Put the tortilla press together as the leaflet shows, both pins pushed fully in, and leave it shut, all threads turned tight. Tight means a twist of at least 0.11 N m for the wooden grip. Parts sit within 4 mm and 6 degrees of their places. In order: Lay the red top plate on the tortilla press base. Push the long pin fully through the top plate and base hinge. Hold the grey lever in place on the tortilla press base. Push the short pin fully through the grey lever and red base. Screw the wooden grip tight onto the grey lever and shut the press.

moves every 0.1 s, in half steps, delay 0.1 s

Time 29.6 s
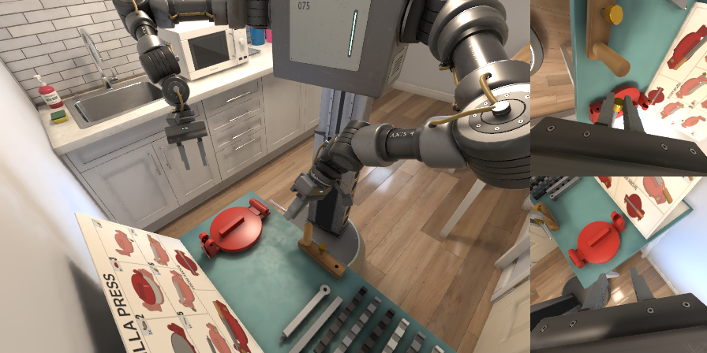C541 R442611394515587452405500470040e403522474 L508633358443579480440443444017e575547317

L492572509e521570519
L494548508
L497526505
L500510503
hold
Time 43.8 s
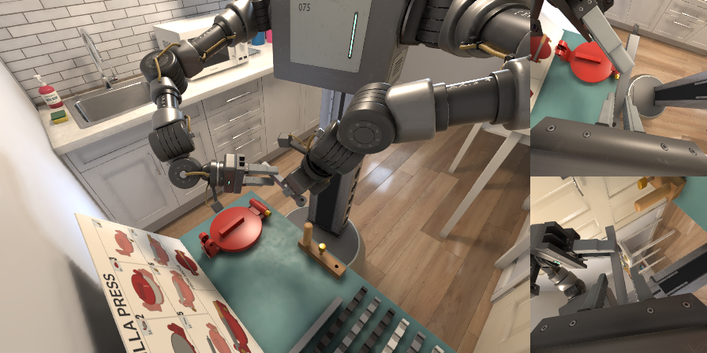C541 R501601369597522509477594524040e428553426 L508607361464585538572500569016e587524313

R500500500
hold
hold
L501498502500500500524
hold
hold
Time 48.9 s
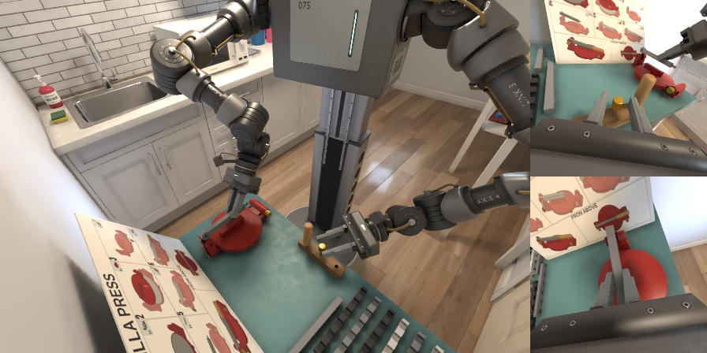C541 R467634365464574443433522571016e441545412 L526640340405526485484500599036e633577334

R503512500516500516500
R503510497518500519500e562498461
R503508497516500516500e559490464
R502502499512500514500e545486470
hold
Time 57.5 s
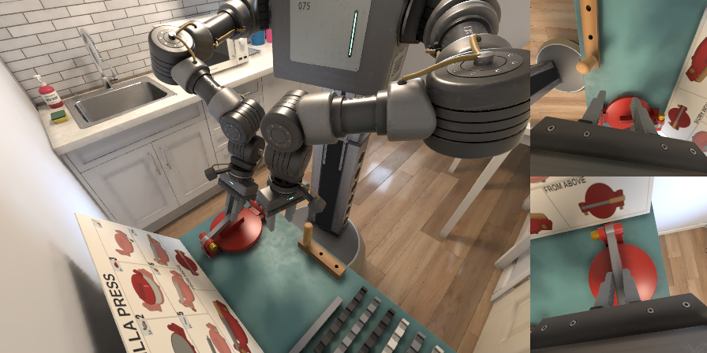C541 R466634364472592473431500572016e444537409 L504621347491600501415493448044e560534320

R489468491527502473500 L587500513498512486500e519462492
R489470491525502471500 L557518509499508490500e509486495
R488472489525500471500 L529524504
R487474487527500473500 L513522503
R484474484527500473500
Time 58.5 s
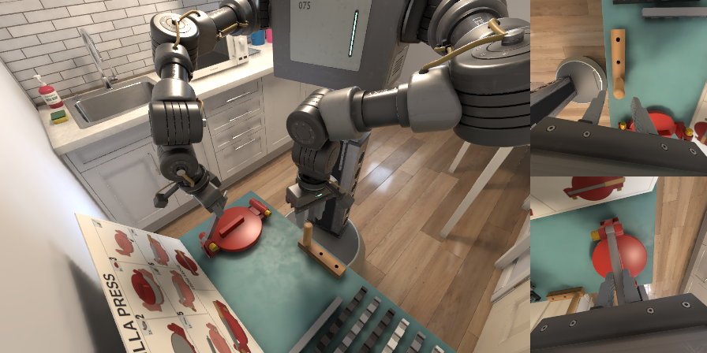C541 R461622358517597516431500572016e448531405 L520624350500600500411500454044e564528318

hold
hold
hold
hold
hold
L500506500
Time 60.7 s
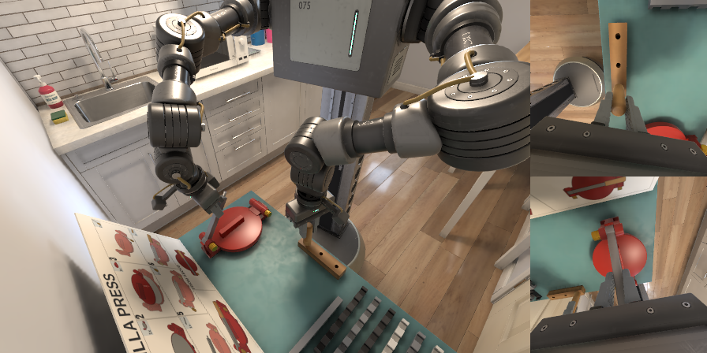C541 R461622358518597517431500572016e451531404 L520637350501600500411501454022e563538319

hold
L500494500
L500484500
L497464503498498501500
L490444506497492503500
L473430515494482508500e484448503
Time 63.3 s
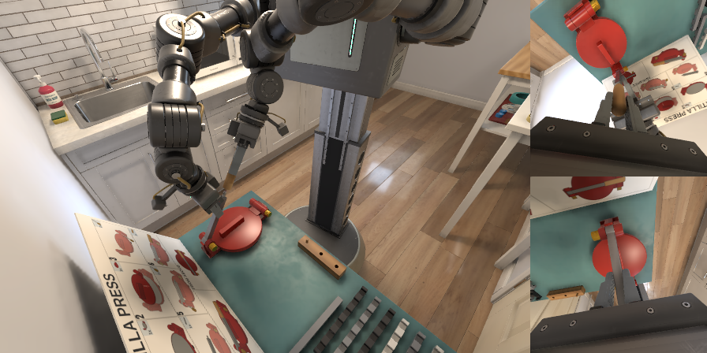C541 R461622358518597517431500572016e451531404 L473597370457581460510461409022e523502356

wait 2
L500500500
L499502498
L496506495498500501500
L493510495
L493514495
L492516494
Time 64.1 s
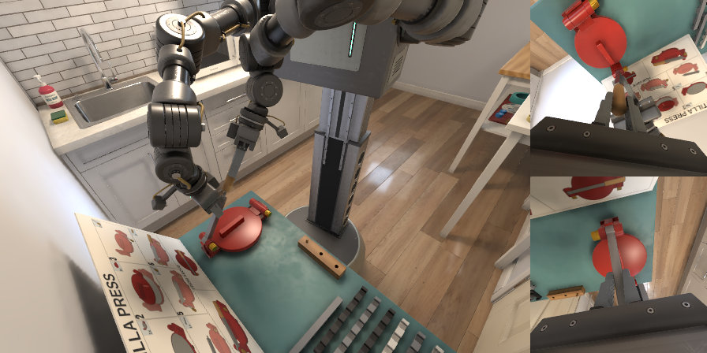C541 R461622358518597517431500572016e451531404 L472599369457581460510460409022e522503356

L492516491
L492514491
L495510494
L497506497496506498500
L497506497480536483500
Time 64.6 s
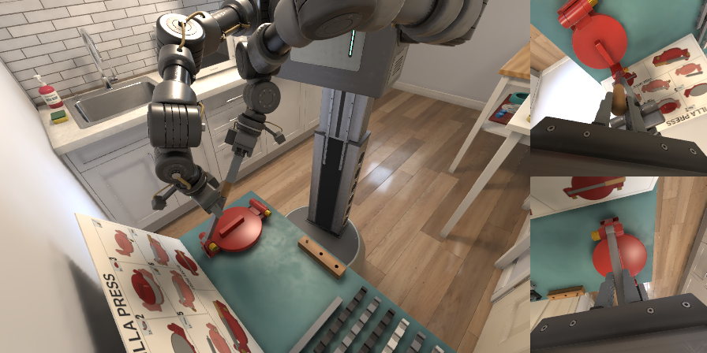C541 R461622358518597517431500572016e451531404 L471602368457581460510460409022e522506355

L497504497462572464500e500500500
L496504495452592454500
L496504495449598451500
L497504497448600450500e500500500
L497504497446598451500
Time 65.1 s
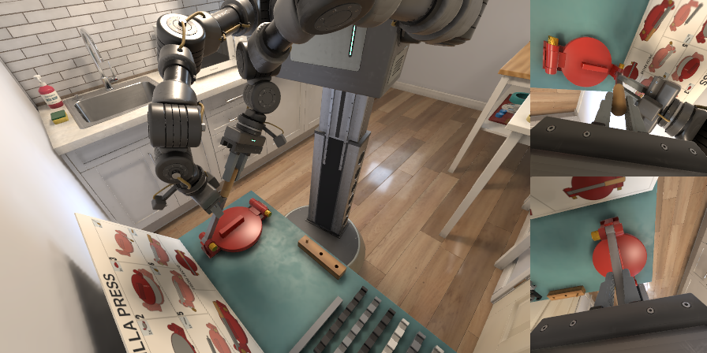C541 R461622358518597517431500573016e451531404 L471602368457581460443441442022e522505356

L497504497448600450500e502508493
L497504497448600450500e500506497
L497504497449598451500
L497504497449600451500e502504496
L497504497448600450500
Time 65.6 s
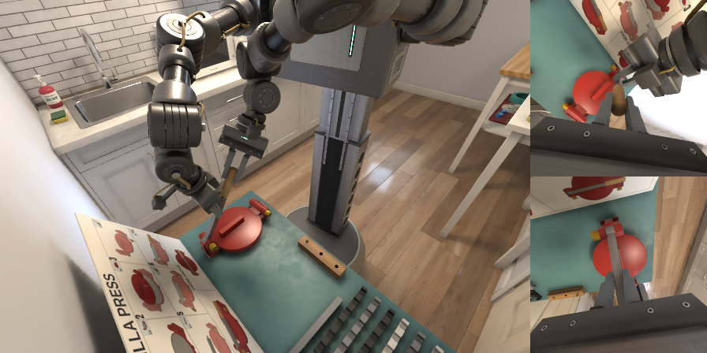C541 R461622358518597517431500573016e451531404 L471602368457581460411468532022e521505356

L497504497449598451500e502510493
L497504497449598451500e502510493
L497504497449598451500
L497504497448600450500e500506497
R500498500 L497504497448598450500
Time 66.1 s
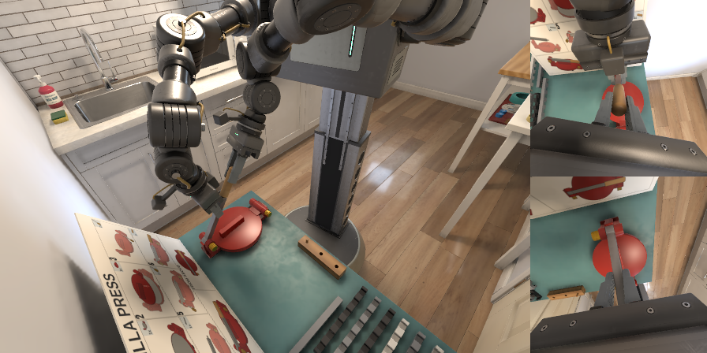C541 R461622358518597517431500573016e451531404 L471602368457581460465527590022e522505356

L497504497449598451500e500506497
L497504497449598451500e502504496
L499504498448600450500
L499504498448600450500e500506497
L499504498449598451500
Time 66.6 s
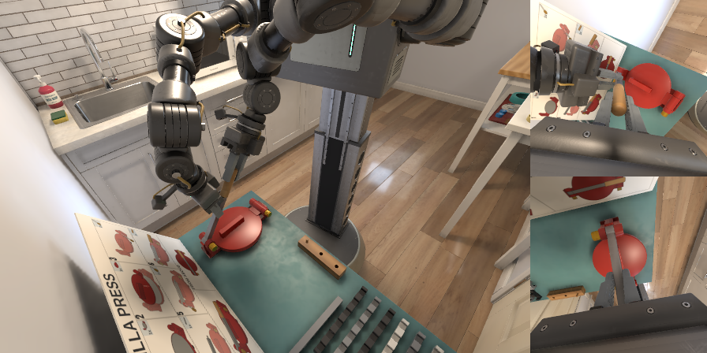C541 R461622358518597517431500572016e451531404 L471602368457581460554559560022e521504356

L497504497448598450500e502508493
L497504497448598450500e500506497
L499504498448600450500e498504501
L499504498449598451500e500506497
L499504498449598451500
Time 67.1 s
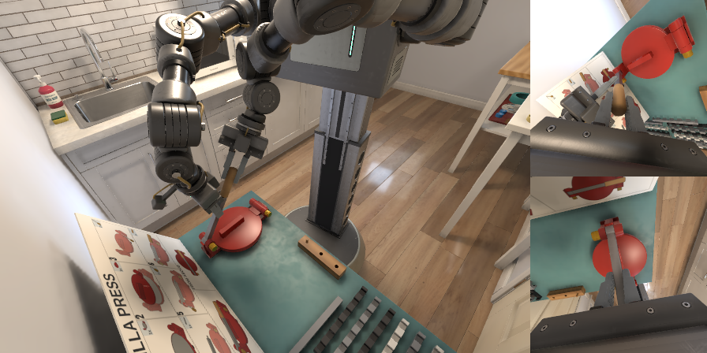C541 R461622358518597517431500572016e451531404 L471602368457581460590534472022e522505356

L499504498448598450500
L499504498450594453500
L499504498467562470500
hold
L497504497497506497500
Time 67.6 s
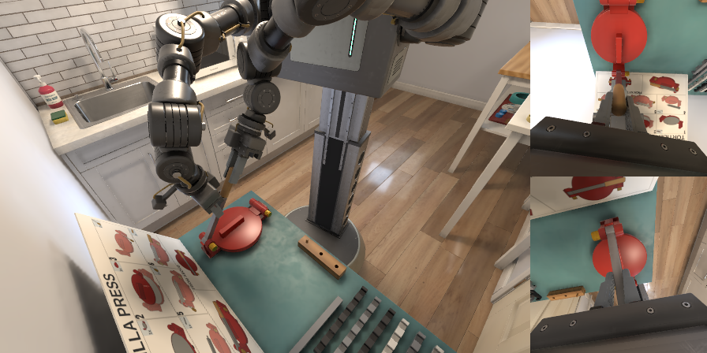C541 R461622358518597517431500573016e451531404 L471602368457581460553486416022e521502359

hold
hold
L499504498500502500510
hold
hold
hold
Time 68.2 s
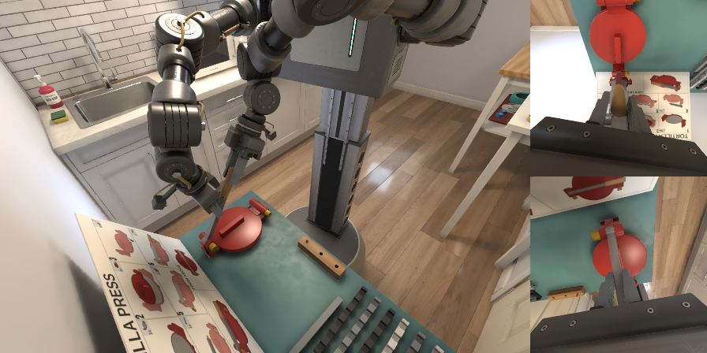C541 R461622358518597517431500572016e451531404 L471602368457581460552486416032e521502359

L501498502511480509500
L501498502530444527500
L501498502546414542500
L500500500551402549500
L500500500551402549500
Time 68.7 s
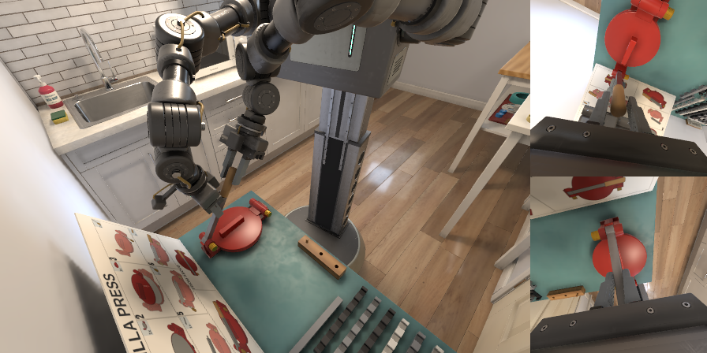C541 R461622358518597517431500572016e451531404 L471602368457581460581515443032e522504356

L500500500552402550500
L501500502552400550500
L501500502552400550500e502504496
L500500500552400550500
L500498500551402549500e498488507
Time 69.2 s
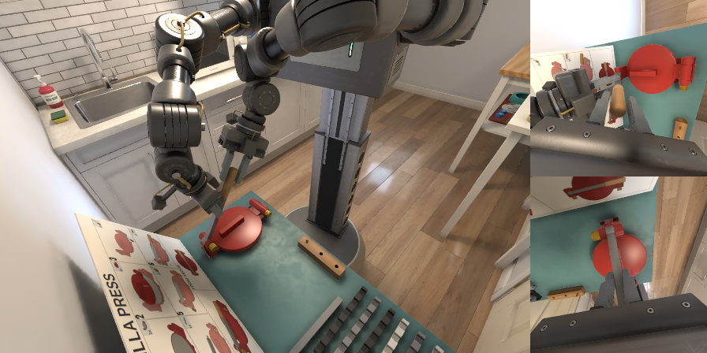C541 R461622358518597517431500572016e451531404 L471602368457581460575557534032e523510353

L501500502552402550500e498494504
L500498500552402550500
L501500502554400549500e500500500
L502500499554402549500
L502500499552400550500e498496504
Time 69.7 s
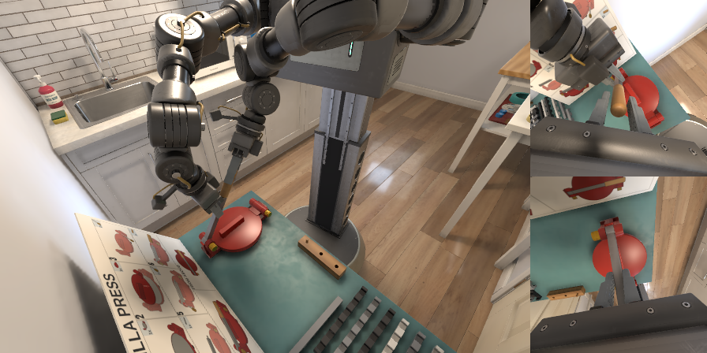C541 R461622358518597517431500572016e451531404 L471602368457581460485537592032e523510352

L501500502551402549500e498496504
L500500500551402549500
L500500503552402550500e500498500
L500500500554400549500e498496504
L500498500554400549500e500492503
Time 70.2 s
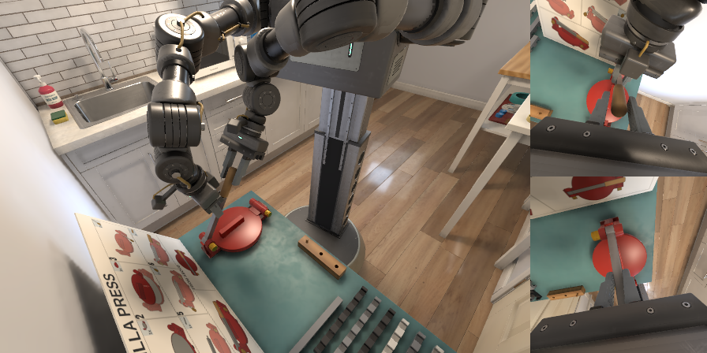C541 R461622358518597517431500572016e451531404 L471602367457581460415479549032e522509353

L501500502554400549500e498496504
L500498500551402549500
L500500500551402549500e498502501
L500500500552402550500e500500500
L501500502552400550500
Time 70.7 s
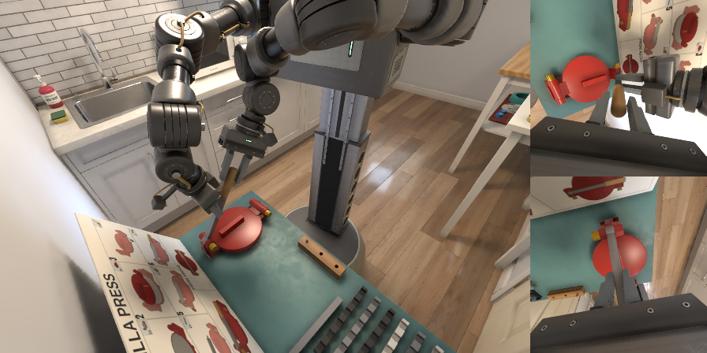C541 R461622358518597517431500572016e451531404 L471602367457581460425443466032e523510353

L501500502554400549500e500500500
L500500500554400549468e502498499
L502498499551402549500
L501500502541422539500
L500500500522458520500
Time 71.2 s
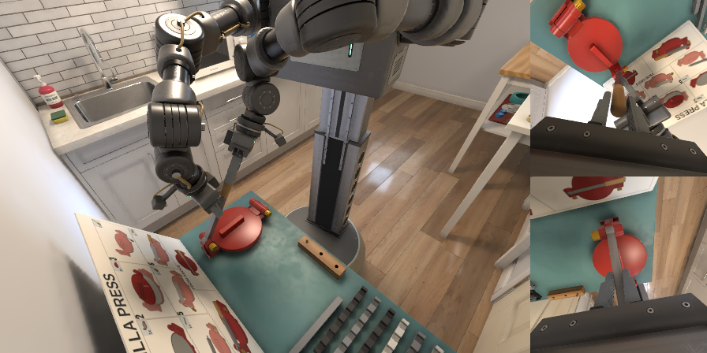C541 R461622358518597517431500572016e451531404 L471602368457581460505457410022e523511352

L500500500497506497500
L500500500473554473500e496482511
L500502500454586458500
L500502500449596451500
L499502498449598451500
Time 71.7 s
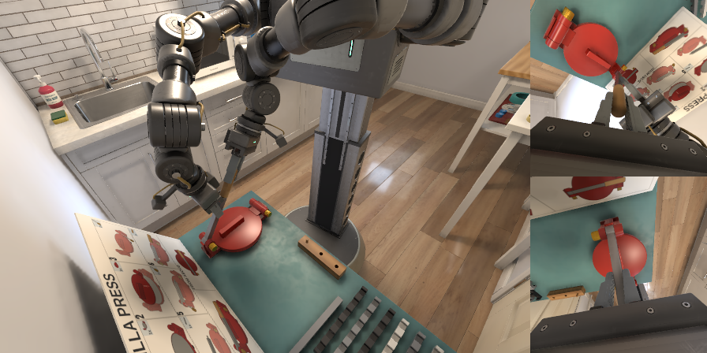C541 R461622358518597517431500572016e451531404 L471602368457581460473446420022e522509353

L499502498448598450500e494474518
L499502498448600450500e496486511
L499502498449598451500e498496504
L499502498449598451500e500502500
L500502500448600450500e502504496
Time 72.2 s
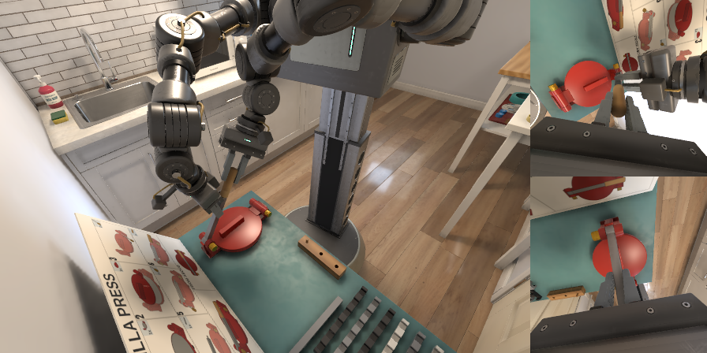C541 R461622358518597517431500572016e451531404 L471602368457581460412453498022e521505356

L500502500448600450500
L500502500449598451500e502508493
L500502500448600450500
L500502500448600450500e500502500
L500502500448598450500e502502496
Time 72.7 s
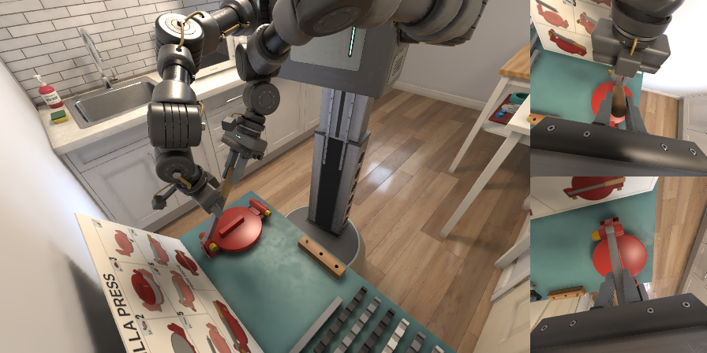C541 R461622358518597517431500573016e451531404 L471602368457581460446513583022e521505356

L500502500448598450500
L500502500448598450500e502506493
L500502500448600450500
L502502499448600450500e504506492
L500502497448598450500e502502496
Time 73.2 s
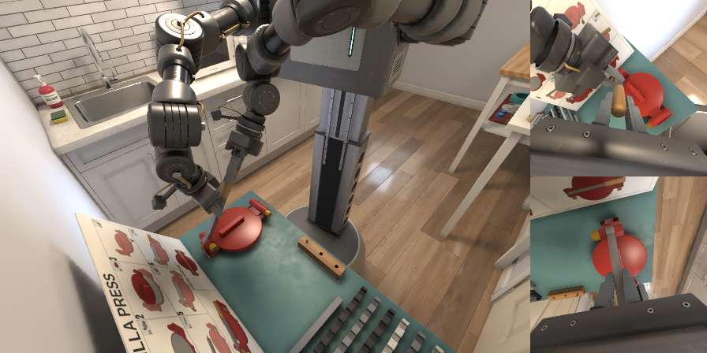C541 R461622358518597517431500573016e451531404 L470602368457581459526554580022e521505356

L500502500448598450500e502504496
L499500498448598450500e502504496
L499500498448598450500
L499500498448600450500e500500500
L502502499448598450500e500500500
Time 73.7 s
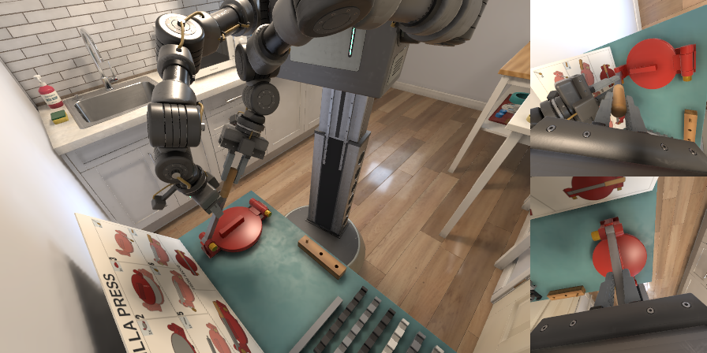C541 R461622358518597517431500573016e451531404 L470602368457581460588548502022e521505356

L502502499449598451500
L500500500449598451500e500496503
L500500500448598450500e500498500
L500500500457578461500
L500500500476544478500
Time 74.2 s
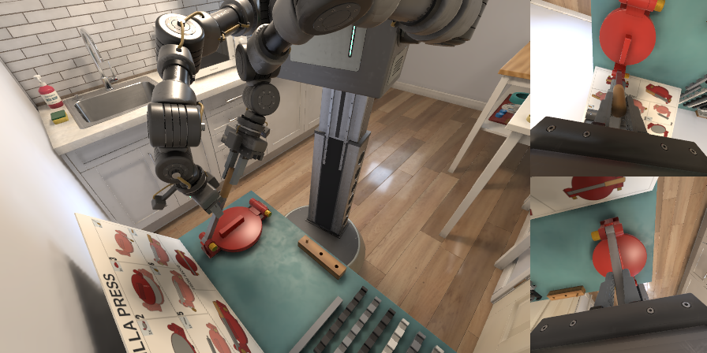C541 R461622358518597517431500573016e451531404 L471602368457581460559491419022e521504357

hold
hold
hold
L500500500500500500510
hold
hold
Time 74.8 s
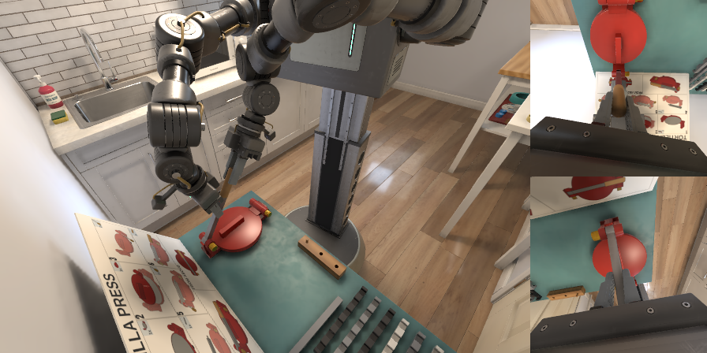C541 R461622358518597517431500572016e451531404 L471602368457581460553487416022e521504357

hold
hold
hold
L500498500511480509500
L500498500529444528500
L500500500546414542500
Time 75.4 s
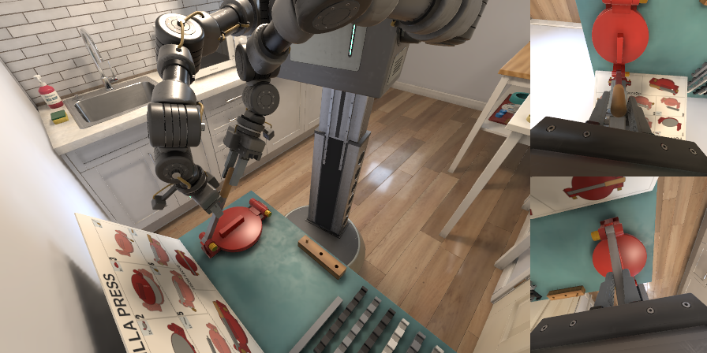C541 R461622358518597517431500572016e451531404 L470602367457581459566498425032e521505356

L501502502551402549500
L502500499552400550500
L501500502552402550500e505514488
L500498500552402550500e502500499
L501500502552400550500
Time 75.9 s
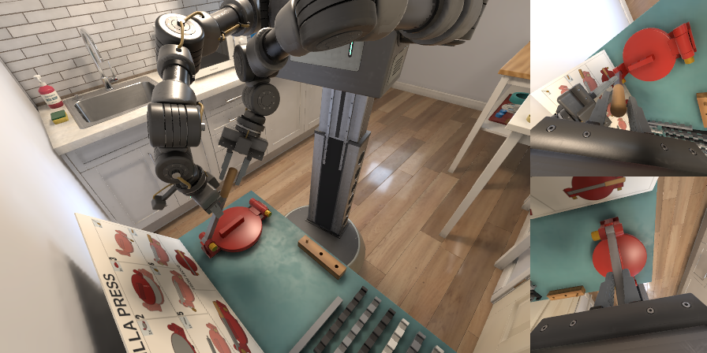C541 R461622358518597517431500572016e451531404 L470603367457581460589546498032e522510353

L501500502552402550500e500500500
L500500500552400550500e500498500
L500498500552400550500
L501500502554402549500e500500500
L502500499552402550500e500500500
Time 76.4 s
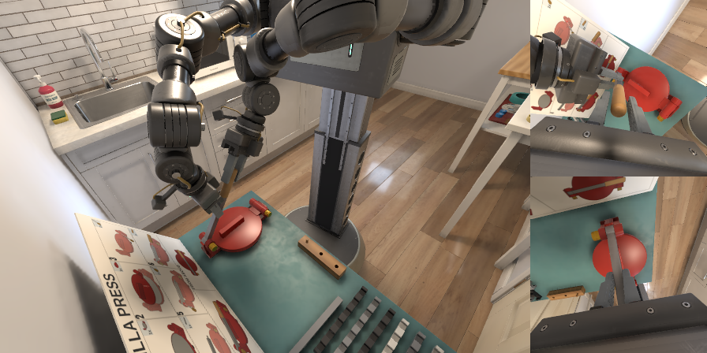C541 R461622358518597517431500572016e451531404 L470603368457581460529555579032e523511352

L500498500551402549500e498488507
L501500502554400549500e498496504
L500500500554400549500
L500500500552402550500e500500500
L500500500552402550500
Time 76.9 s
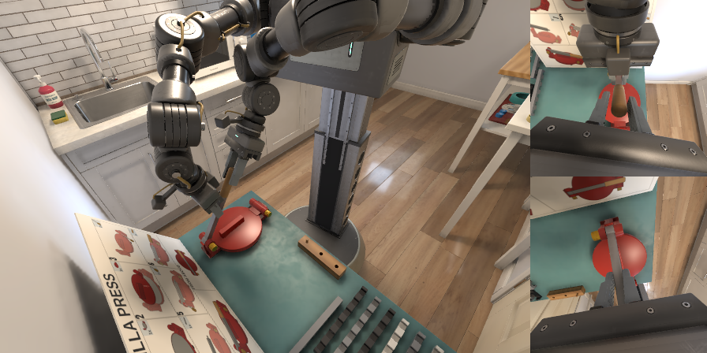C541 R461622358518597517431500572016e451531404 L470603368457581460440508580032e523510352

L500498500551402549500e497498505
L501500502554400549500e498496504
L500500500553400547500
L501500502554400549500e498494504
L501500502552402550500
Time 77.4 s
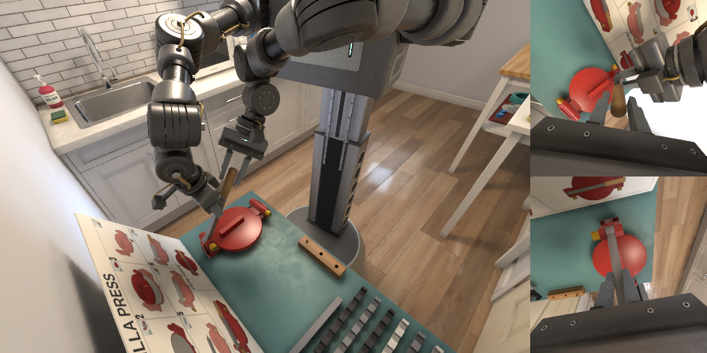C541 R461622358518597517431500572016e451531404 L470603368457581460411454501032e523510352

L500498500551402549500e500500500
L501500502554402549500e498498504
L502498499551400549500
L500500500552400550468e502504496
L500500500552400550500e500502500
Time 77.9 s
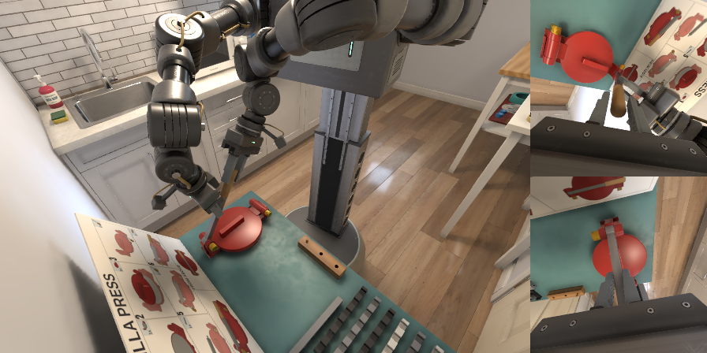C541 R461622358518597517431500572016e451531404 L471602368457581460471445421032e522510353

L500500500543420539500
L501498502524458522500
L501500502497506497500
L500500500471554472500e496480511
L500500500454586458500
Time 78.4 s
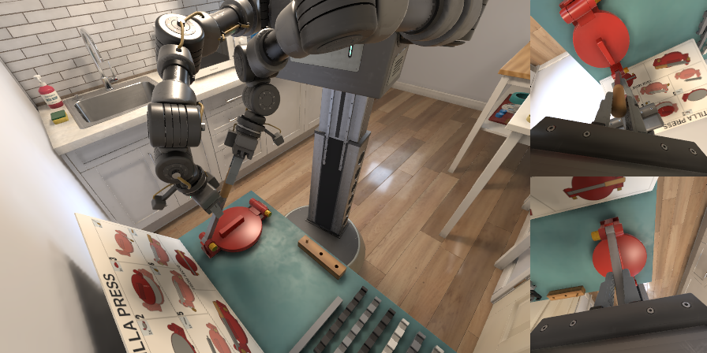C541 R461622358518597517431500572016e451531404 L470603367457581460503457410022e522510353

L500500500449598451500e496482511
R500498500500500500500 L500500500449598451500
L500502500448598450500
L500502500447598453500
L500502500446598451500e498504501
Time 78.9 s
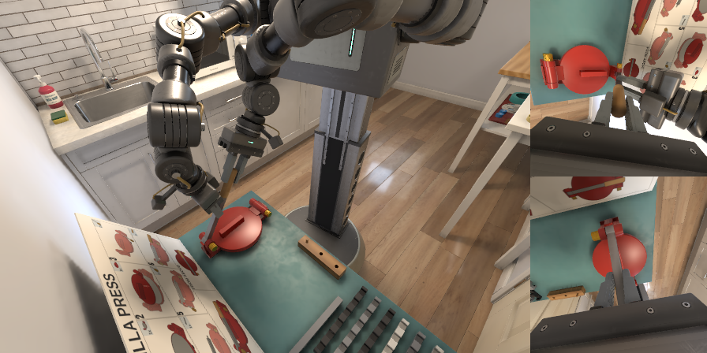C541 R461622358518597517431500573016e451531404 L470603367457581460429442460022e522506355

L500500500448598450500
L500500500448598450500e502504496
L500500500448598450500e500506497
L500502500447598453500
L500502500448600450500e502502496
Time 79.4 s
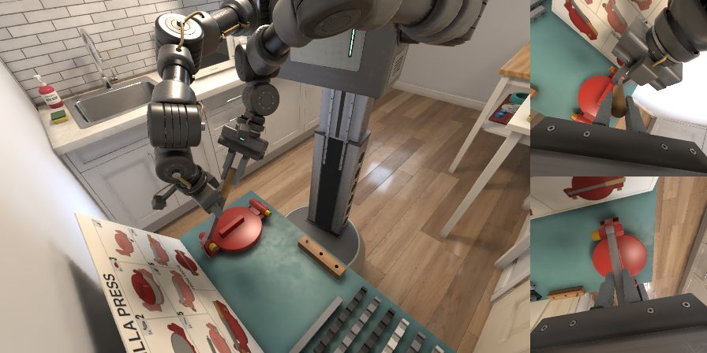C541 R461622358518597517431500572016e451531404 L470603367457581460416481550022e522506356

L500500500448600450500
L500500500448598450500e500500500
L500500500448598450500e500504497
L501502502449598451500
L502500499449598451500e502504496
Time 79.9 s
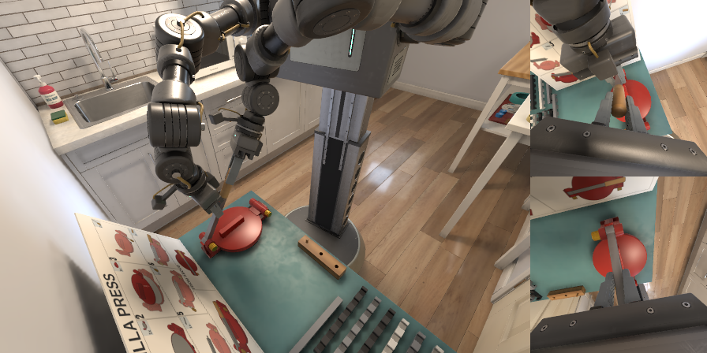C541 R461622358518597517431500573016e451531404 L470603367457581460486538591022e521506356

L502500499448600450500
L500500500448600450500e502506496
L500500500448600450500e502504496
L501500502449598451500
L500500500449598451500e500500500
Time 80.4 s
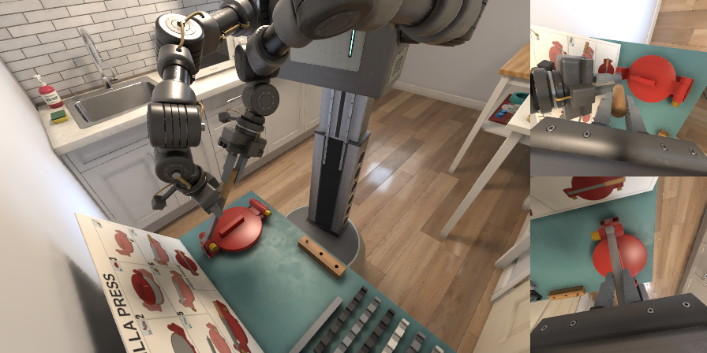C541 R461622358518597517431500573016e451531404 L470603367457581460570558541022e522506355

L500500500449598451500
L500500500446598451500e500504497
L500500500448600450500e502502496
L502500499449598451500
L502500499449598451500
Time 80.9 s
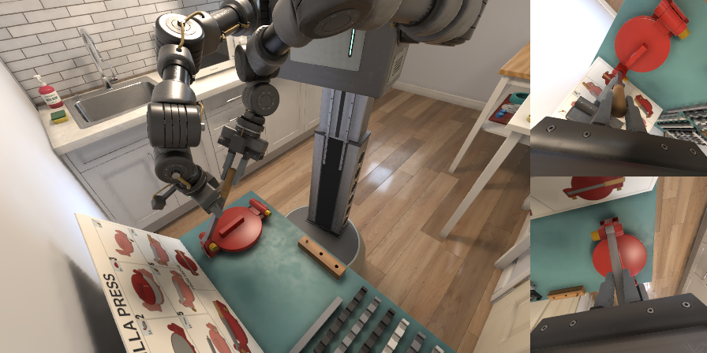C541 R461622358518597517431500573016e451531404 L470603367457581460580514442022e521505356

L501500502458578462500
R500498500 L501500502476542478500
hold
hold
hold
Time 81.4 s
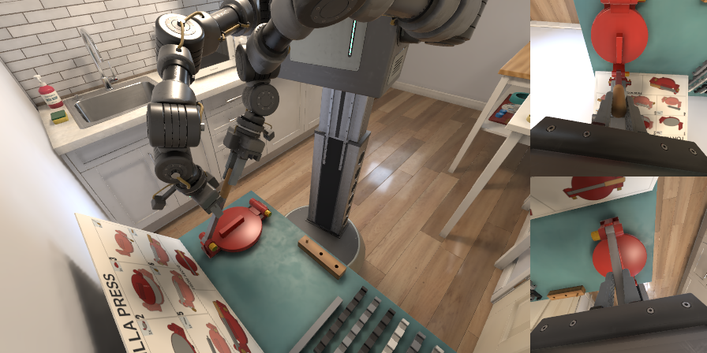C541 R461622358518597517431500573016e451531404 L470603367457581460555488418022e521502358

hold
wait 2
L503500500
hold
hold
L503500500500500500510
